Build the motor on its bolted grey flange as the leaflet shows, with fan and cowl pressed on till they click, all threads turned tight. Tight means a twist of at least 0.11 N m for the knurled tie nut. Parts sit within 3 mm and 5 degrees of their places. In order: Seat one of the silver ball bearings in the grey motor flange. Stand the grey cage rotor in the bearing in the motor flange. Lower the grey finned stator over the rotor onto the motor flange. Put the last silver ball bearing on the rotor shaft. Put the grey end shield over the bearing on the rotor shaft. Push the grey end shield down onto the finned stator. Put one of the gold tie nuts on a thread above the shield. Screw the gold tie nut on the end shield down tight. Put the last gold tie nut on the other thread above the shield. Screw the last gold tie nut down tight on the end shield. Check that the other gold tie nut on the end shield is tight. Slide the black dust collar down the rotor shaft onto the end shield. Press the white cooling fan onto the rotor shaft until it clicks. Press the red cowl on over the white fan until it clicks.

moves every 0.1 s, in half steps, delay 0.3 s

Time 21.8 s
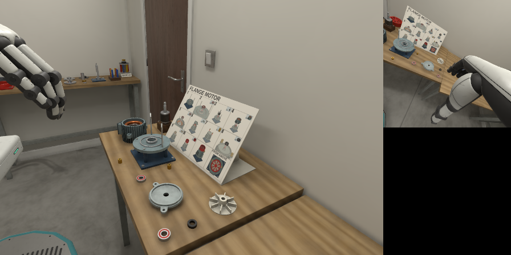C524 R416534344499600500595501532136t521485675i530648677m506649678r482650673l460647646e312470400

hold
B504502500
B515508500
R501500504 B529515500
B540521500
B547524500
B548525500
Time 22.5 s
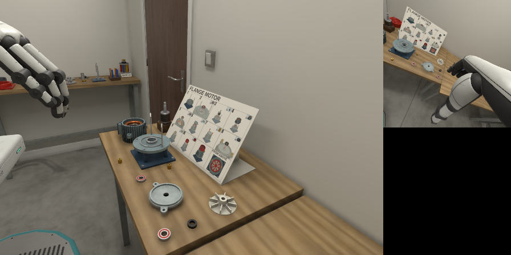C524 R418533345500600501595500532136t521484675i530648677m506649678r482650673l460647646e314469402

B544523500
B536519500
B524512500
hold
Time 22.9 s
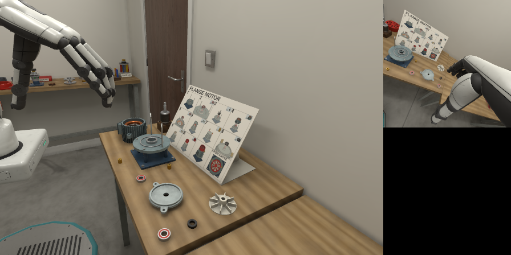C524 R435534364499600500595501532136t521484675i530648677m506649678r482650673l460647646e329469417

hold
hold
hold
hold
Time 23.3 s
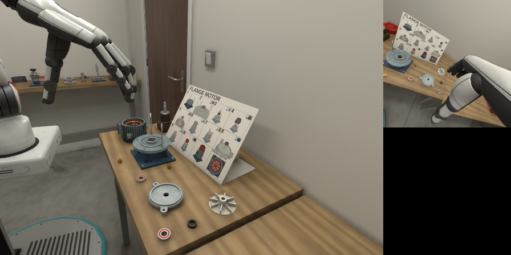C524 R442534371499600500595501532136t521484675i530648677m506649678r482650673l460647646e338469427

hold
hold
hold
Rm500498500
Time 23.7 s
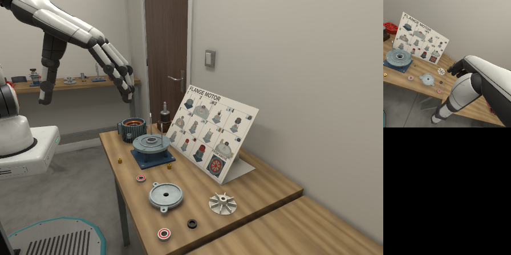C524 R442534370499600501595501532136t521484675i530648677m506649678r482650673l460647646e338470426

Ri497500500m500479499r500489502l500498501
Ri494500500m500443482r500447494l502472509
Ri493500499m502424449r502412457l508428497
Ri495500499m503440433r504426428l510413459
Rm503472449r502465437l506443434
Rr501494469l502481447
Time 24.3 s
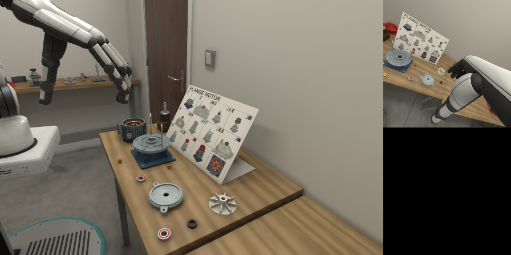C524 R442534370499600501595501532129t521484675i527648677m505622675r482630674l461639650e338470426

Rm500499494r501499493l500501476
Rm500500498r501500497l501500496
Rr501500497l501500497
R504504499t500505501i499488502r500501494l501501497
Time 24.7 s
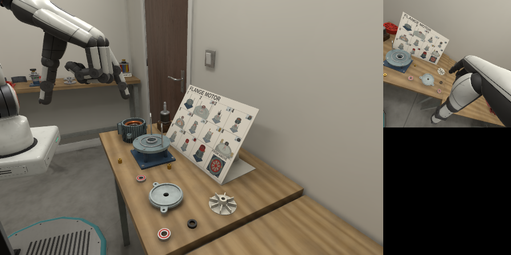C524 R442534370499600500595501532099t521484675i522648676m509562607r485557601l469554593e338469426

R511514496500502500500t500510501i499482502
R521532493500508500500t500512501i500483501
R534558488500516500500t500513500i500487500
R542580486499524498500t500512500i500487500
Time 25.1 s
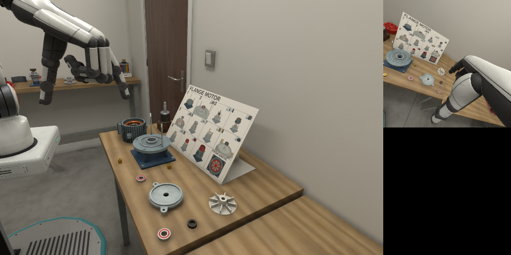C524 R442534370499600500595501532099t521484675i522648676m509562605r486556598l470554587e338470426

R545592482499532498500t500513500i500486500
R545596482499538496500t500513500i500487496
R545594484497542497500t499512500i500488487
R543590485497544497500t500510499i502488479
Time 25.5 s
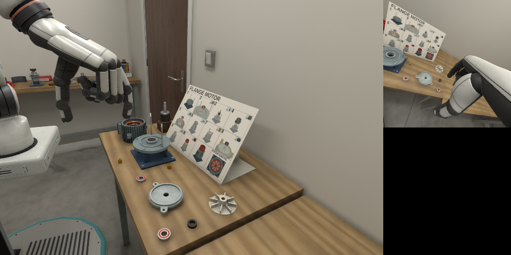C524 R449546367499600501598501521069t522502676i521624678m509562605r486557594l470556585e341470423

R542590486496544495500t500509494i501493486
R540586486496542495500t500510487i501496492
R536578487497540497500t500509485
R534570488497536497500
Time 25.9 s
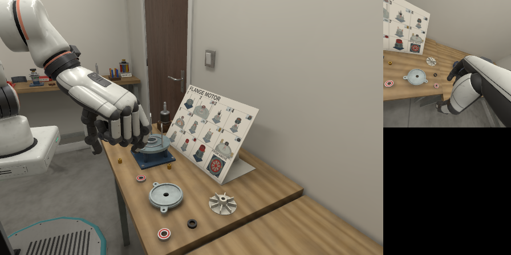C524 R458567364499600502600502491045t521517676i522604664m509562605r486557594l470556585e347471420

R530562489497530497500t501505490
R526554491495524498500t500502499i500499500
R525550491495522498500t501503501i501495498m500500498r500500497l500500498
R525550493497522497500t501501498i500500499m500500501r500500499l500499500
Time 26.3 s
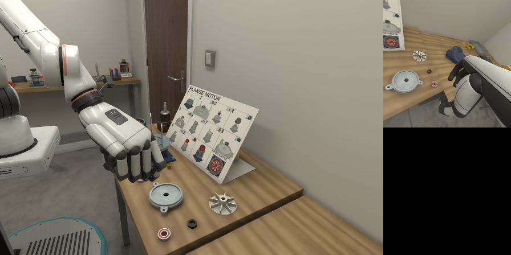C524 R466583361499600502594501465031t522528662i523601657m509562605r486557594l470556585e355473416

R525552491497520497500i500501500m500500501l500500501
R526556491497518499500m500500501r500500501l500500501
R526558491497518499500i500501501
R525558491497514499500
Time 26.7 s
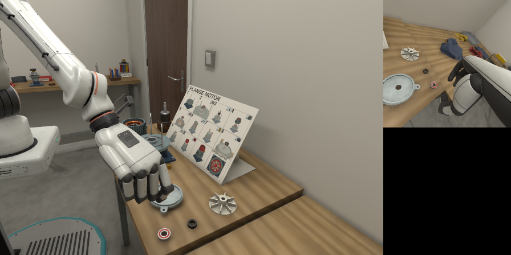C524 R472595359500600500585500448026t522532659i524598656m509562604r486557593l470556584e364477413

R523552492497510499500
R516540492499506498500
R509526495
R501510497
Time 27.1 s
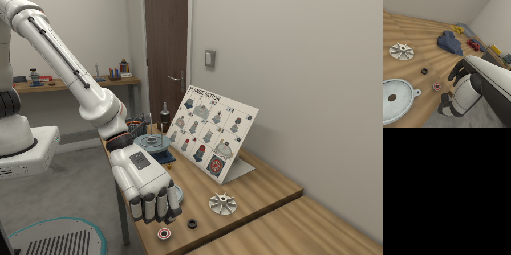C524 R478610357500600500577499436027t523532655i524600656m509562606r486557594l470555585e375482410

hold
hold
hold
hold
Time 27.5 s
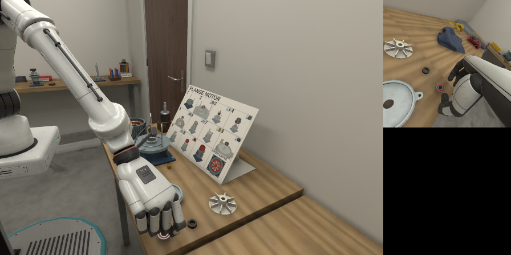C524 R481617356501600500575499434027t523532655i524600657m509562606r486557594l470555585e380486408

hold
R498496501
hold
R496496501
hold
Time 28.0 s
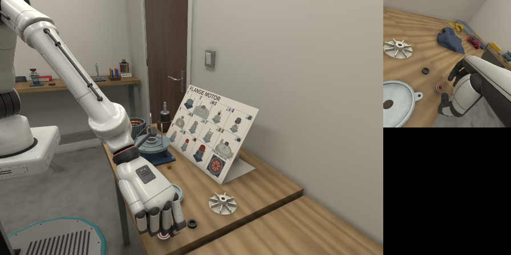C524 R481616355501600499575499434027t523532655i524600657m509562606r486557594l470555585e380486408

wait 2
R500500500
R501504502
R501508502
R501508504
R503508503
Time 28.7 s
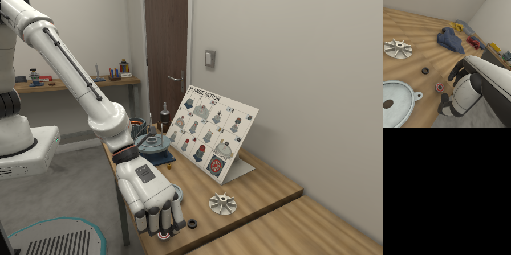C524 R480616355501600499575499434027t523532655i524600657m509562606r486557594l470555585e380486408

R503508503
R501508502
R501506502
R503506501497502499500
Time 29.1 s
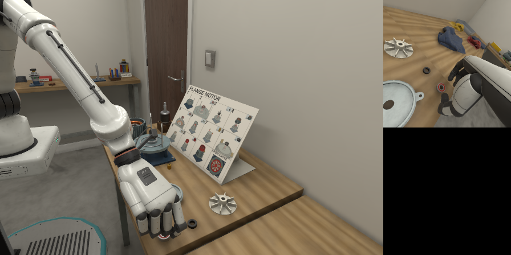C524 R481618356501600499575499434027t523532655i524600657m509562606r486557594l470555585e381487408

R503508503
R501508504500500500500
R501508502
R501508502
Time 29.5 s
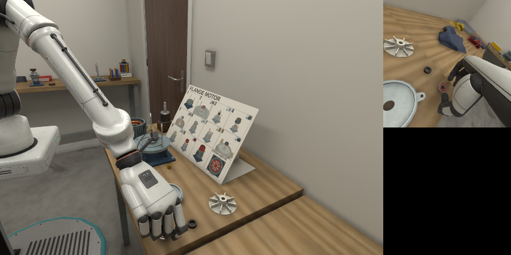C524 R482620356501600499575499434027t523532655i524600657m509562606r486557594l470555585e382488407

R501508502
R501506502
R500508500
R498508501
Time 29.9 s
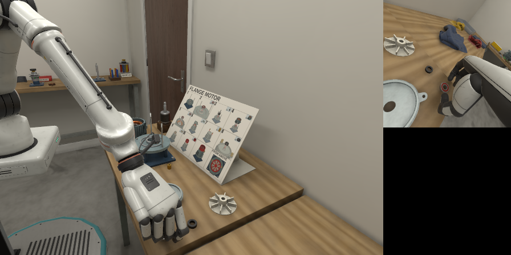C524 R482623356501600499575499433027t523532655i524600657m509562606r486557594l470555585e384489407

R498508501
R498508501
R498508501
R498508501
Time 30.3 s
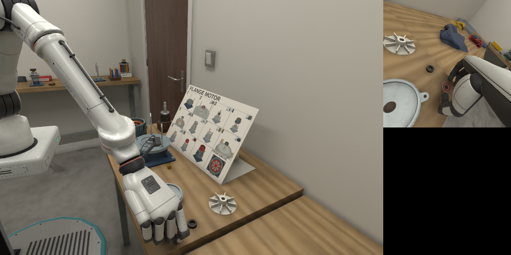C524 R483625356501600499575498433027t523532655i524600657m509562606r486557594l470555585e385490407

R498508501
R498508501
R498498501
Rt500501500
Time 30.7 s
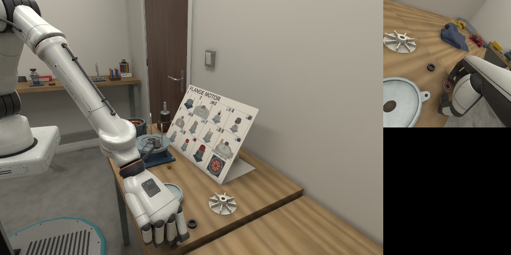C524 R483627357501600499575498433027t523532655i524600657m509562606r486557594l470555585e386491406

hold
hold
hold
hold
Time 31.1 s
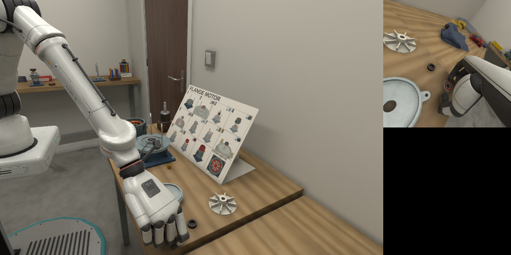C524 R483627357501600499575498433027t523532655i524600656m509562606r486557594l470555585e386491406

Rt501507500i500495500
R499498496
R500498494i501495500
R499498496i500495500
Rt500501500i500495500
Rt500501500i500499500
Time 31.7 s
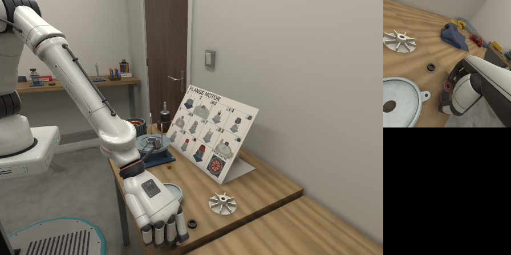C524 R483627356501600499575498433020t524538655i524597656m509562605r486557594l470555585e386491406

Rt500499499i500499499
Rt500501499i501497498m500500496r500501497l501501497
Rt500502499i501496498r500500496l501501496
Rt501504499i501495499m500500495r500500496
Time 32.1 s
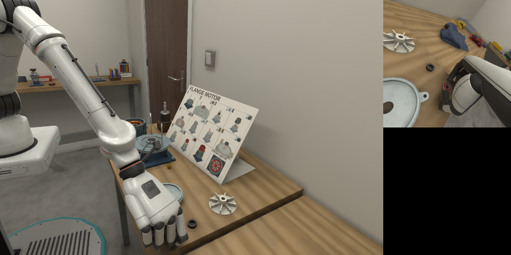C524 R483627356501600499575498433017t524539655i524593657m509562605r486557594l470555585e386491406

Rm500500495r500500496l501501496
Rt500504499r500500496
Rt500505499m500500496r500500496l500501497
Ri500496499m500500496r499501496l500500497
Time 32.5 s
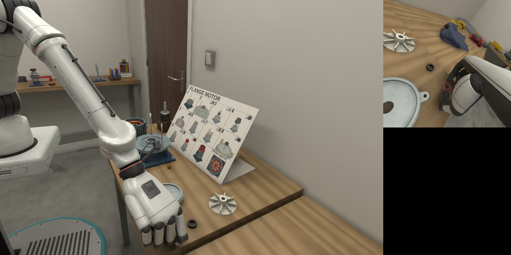C524 R483627356501600499575498433016t524539654i525592656m509562601r486557590l470556581e386491406

Rm500500496r499501496l500501497
Rm500500496r500501496l500501497
R498494501m500501496r500501497l500501497
R498488501
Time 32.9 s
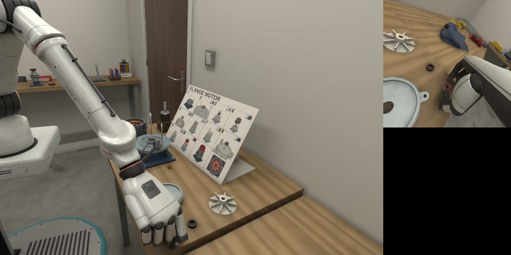C524 R483627356501600499575498433015t524540654i524592656m509562595r486557584l470558576e386491406

R496482506m500502498r499502498l500501498
R492480513500502500500
R484476527500506500500
R470474548500512500500m500500499r500502499
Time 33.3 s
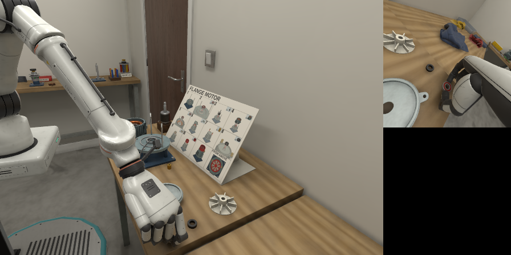C524 R483626356501600499575498433016t524540654i524592657m509563590r486558581l469559573e386491406

R456472568500518500500
R449474585500526500500
R447476591500534500500
R448480588501538502500
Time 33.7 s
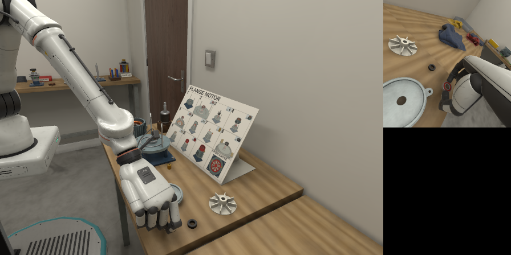C524 R478621363502600499570498429016t524540654i524592657m509564589r486561579l469560572e382486410

R449482585501538504500
R451482585503540503500
R456482585503542503500
R460482586503544503500
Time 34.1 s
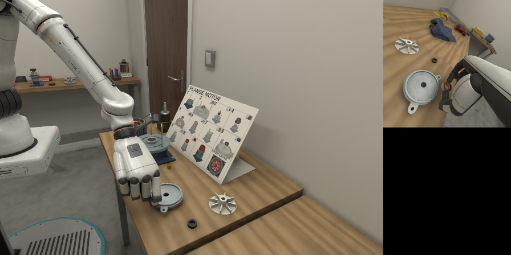C524 R469616379503600497553496415016t524540654i524592657m509564589r486561579l469560572e374479422

R467482588503544503500
R473480588503542503500
R478478588504542505500
R482478589504542505500
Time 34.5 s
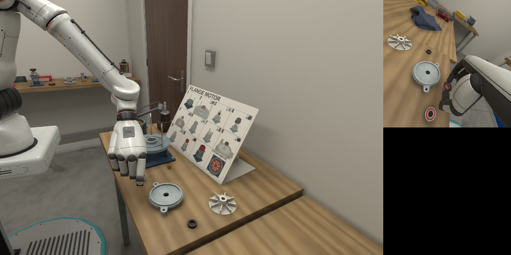C524 R458611400502600497519497402016t524540654i524592657m509564589r486561579l469560572e370477430

R488478593503542503500
R497478594503542503500
R504478596505540502500
R511478598505536502500
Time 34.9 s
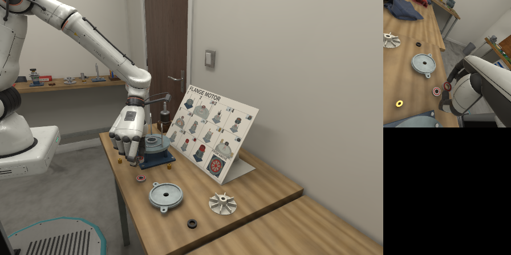C524 R454606419501600497487497401016t524540654i524592657m509564589r486561579l469560572e372479437

R513478597503534501500
R513484593503528501500
R511494581504520501500
R510506566504514501500
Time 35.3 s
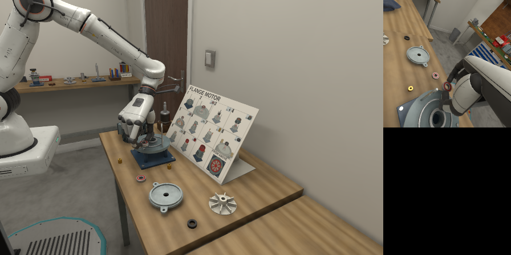C524 R455602437500600497462497407016t524540654i524591657m509564589r486561579l469560572e379483445

R508514546
R505520526503502501500
R500516511
R499508503
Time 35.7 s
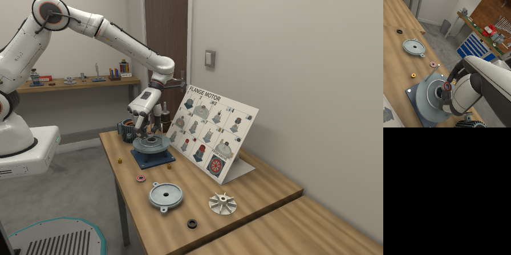C524 R458601456500600497447497415016t524540654i524591657m509564589r486561579l469560572e386490452

hold
R499498498502500499500
hold
R499500498
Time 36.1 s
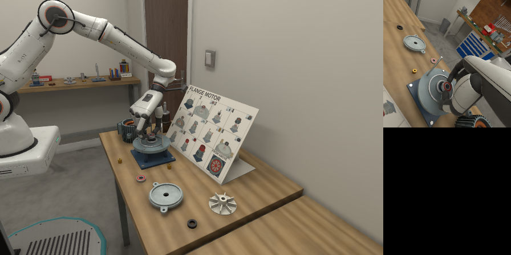C524 R458604458499600498446497416016t524540654i524591657m509564589r486561579l469560572e388492454

R501500496
R502502493
R502502493501500502500
R502502495
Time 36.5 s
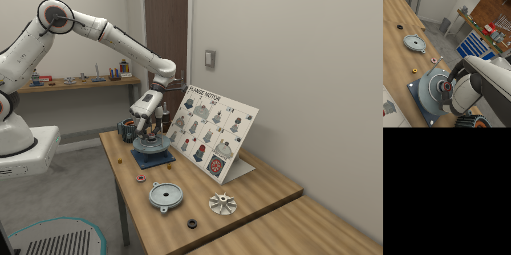C524 R458604458499600498446498416016t524540654i524591657m509564589r486561579l469560572e388492454

R502502495
R500502494
R499504496
R497506499
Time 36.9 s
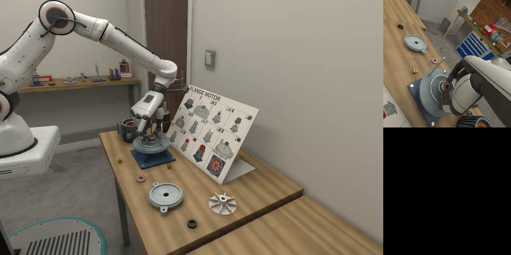C524 R459605457498600499446498416016t524540654i524591657m509564589r486561579l469560572e389493454

R497506499
R499504498
R499498498
hold
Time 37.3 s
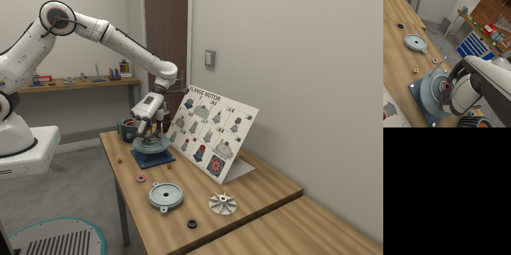C524 R459606457498600498446498416016t524540654i524591656m509564589r486561579l469560572e389493453

hold
hold
hold
hold
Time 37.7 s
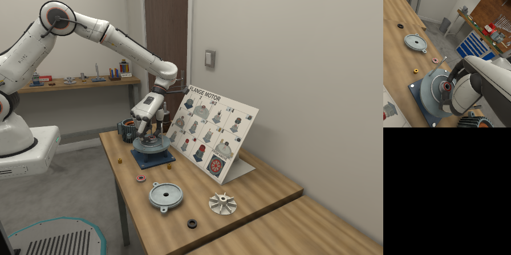C524 R459606457498600498446498416016t524540654i524591656m509564589r486561579l469560572e389493454

Rt501503499i501497499
Rt500501500i500499500
Rt500499500i500501500
Rt500499500i500502500
Rt500498500i500502500
Rt499497500i499503500
Rt499495500i499507500m500499503r500499502l500499502
Rt499497500i499507500m500499508r500498506l501498505
